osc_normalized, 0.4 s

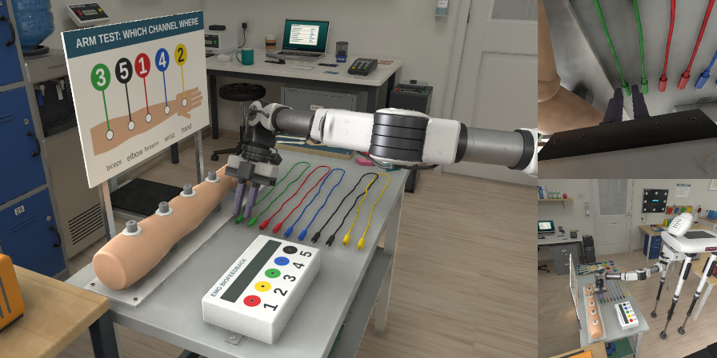R 891 159 24, 1 42 -91, -99 -13 -7, 16. Base. Camera 349 920 540, 48 -77 -42, -85 -53 0

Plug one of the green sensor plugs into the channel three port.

[0.000, 0.011, -0.037, 0.000, 0.000, 0.000, 0.70, 0.000, 0.000, 0.000]
